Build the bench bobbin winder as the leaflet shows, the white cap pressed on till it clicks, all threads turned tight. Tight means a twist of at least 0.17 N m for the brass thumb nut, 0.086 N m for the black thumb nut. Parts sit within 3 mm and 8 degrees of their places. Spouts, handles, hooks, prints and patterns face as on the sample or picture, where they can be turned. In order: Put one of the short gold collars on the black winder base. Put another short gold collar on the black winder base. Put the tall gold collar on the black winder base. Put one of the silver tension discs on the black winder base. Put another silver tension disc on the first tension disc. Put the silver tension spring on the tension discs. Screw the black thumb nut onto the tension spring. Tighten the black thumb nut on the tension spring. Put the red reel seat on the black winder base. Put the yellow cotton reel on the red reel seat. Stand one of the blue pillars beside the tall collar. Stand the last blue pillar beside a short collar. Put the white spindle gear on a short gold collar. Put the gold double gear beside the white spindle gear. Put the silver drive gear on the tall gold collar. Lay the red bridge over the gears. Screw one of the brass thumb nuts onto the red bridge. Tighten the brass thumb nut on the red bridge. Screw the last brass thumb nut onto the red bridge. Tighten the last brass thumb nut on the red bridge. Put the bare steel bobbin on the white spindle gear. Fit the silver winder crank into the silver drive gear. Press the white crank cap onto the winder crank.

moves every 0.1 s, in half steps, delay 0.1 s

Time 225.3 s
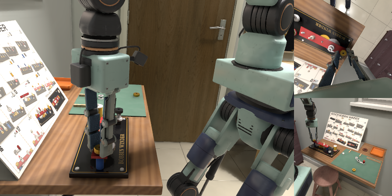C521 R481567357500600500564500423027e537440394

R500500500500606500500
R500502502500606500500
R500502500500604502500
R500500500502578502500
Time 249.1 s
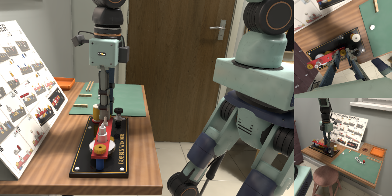C521 R478566396500600499521501598024e531432427

R500500500502608500500
R500500500502608500500
R500500500502608500500
R500498500500608500500
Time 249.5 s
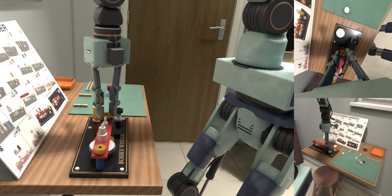C521 R478566396500600500586501551024e534431420

R500498500500610500500
R500498500502608500500
R500498500502608500500
R500500500500606500500
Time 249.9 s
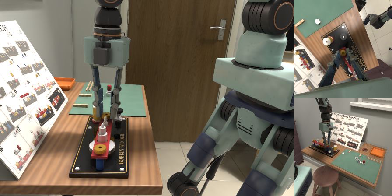C521 R479566396500600500596500471024e536431413

R500500500500606502500
R500500500502608500500
R500500500502608500500
R500500500500608500500e516508460
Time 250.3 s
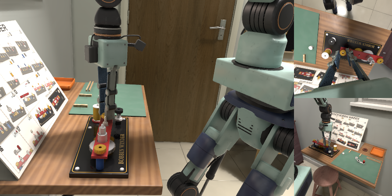C521 R479566396500600500545500411024e539432406

R500500500500608502500
R500500500502606502500
R498500500500606500500
R498500500500608500500
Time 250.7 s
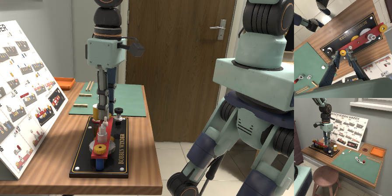C521 R479566396500600500465500406024e542434398

R498500500502608500500
R498500500502608502500
R498500500500606502500
R498500502500606502500
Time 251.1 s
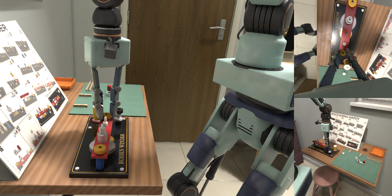C521 R479566395500600500408500461024e544437390

R498500502500608500500
R498500502502610500500e514524456
R500500502502608500500
R500500502502606502500
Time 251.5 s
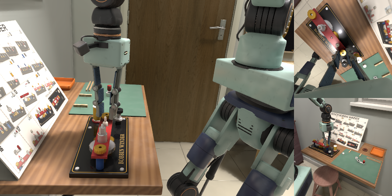C521 R479566396500600500409500541024e546441382

R500500502502608502500
R500500502502608500500
R500500502502608500500e511534461
R500500502502608500500
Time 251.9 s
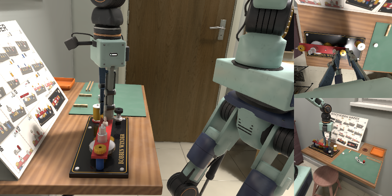C521 R479566396500600500467500594024e549447375

R500500502502602502500
R500500502500562502500
R500500502500522500500
hold
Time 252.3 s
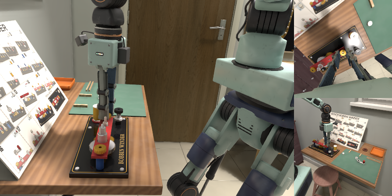C521 R479566396499600500524500597024e551452369

hold
R500498502502454500510
R500496502502408500504e496478521
R500496502500392500500
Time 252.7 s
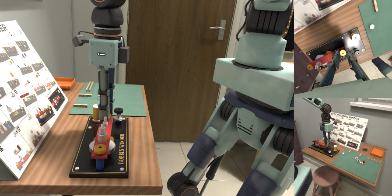C521 R479566396500600500502500600028e550451370

R500498498500392500500
R500498498500392500500
R500498500500392500500
R500500500500390500500
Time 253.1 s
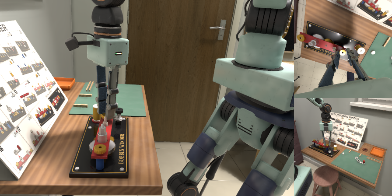C521 R479565396499600500429499570028e549445377

R500500500500390498500e488478533
R500500500500394498500
R500500500500392500500
R500498500500392500500
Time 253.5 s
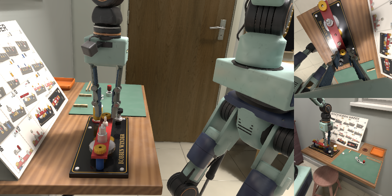C521 R478565396500600500400500496028e546440385

R500498500500390500500
R500500498500392498500
R502500500500394498500
R500500500500392500500e490488533
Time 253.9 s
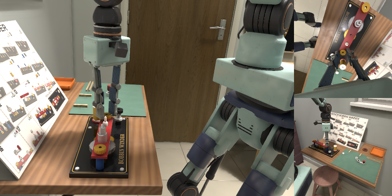C521 R479565396500600500435500424028e544435393

R500500500498392500500
R500500500500392498500
R500500500500392500500
R500500500500394500500
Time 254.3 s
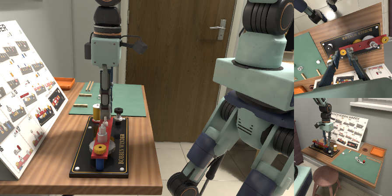C521 R478565396499600500511500401028e541433401

R502500502500392500500
R500500500500394498500
R500500500500392498500e491498526
R500500500500392500500
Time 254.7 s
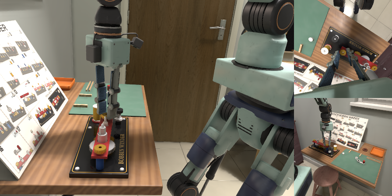C521 R479565396500600500580500441028e538431408

R500500500500394500500
R500500500500392500500
R500500500500392500500
R500500500500392500500
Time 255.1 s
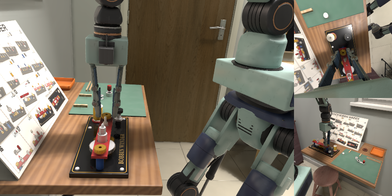C521 R478565396499600500598501518028e536431415

R500500500500392498500
R500500500500392498500
R500500500500394500500
R500502500500392500500
